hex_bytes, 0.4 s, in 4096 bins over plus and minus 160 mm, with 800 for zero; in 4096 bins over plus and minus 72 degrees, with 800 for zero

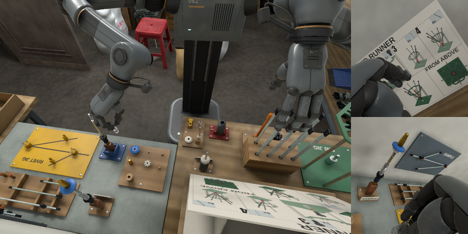R -206 510 337, -3 100 -4, -78 -5 -62, 6, tips 17 34 123, 24 56 124, 6 57 125, -13 42 57. L 234 349 280, 0 100 0, 8 0 100, 96, tips 17 13 122, 29 -106 123, 6 -107 125, -18 -107 121. Base. Camera 778, -1 82 58, 100 1 0

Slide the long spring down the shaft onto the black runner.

5459DE4CD80A7EF8F9FFF800800800800800800800800800800800800800800800800800800000800800800800800800800800800800800800800800800
